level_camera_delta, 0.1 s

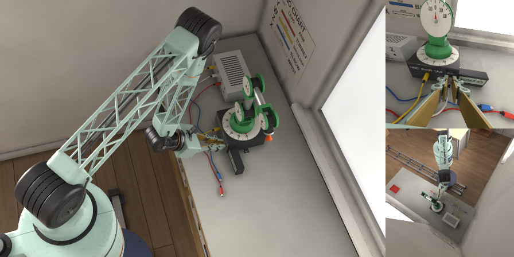R 194 1654 816, 76 61 24, 31 0 -95, 13. Base. Camera 1718, 4 88 47, 100 -5 0

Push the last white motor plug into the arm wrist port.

R509500503500500499487 B500500500
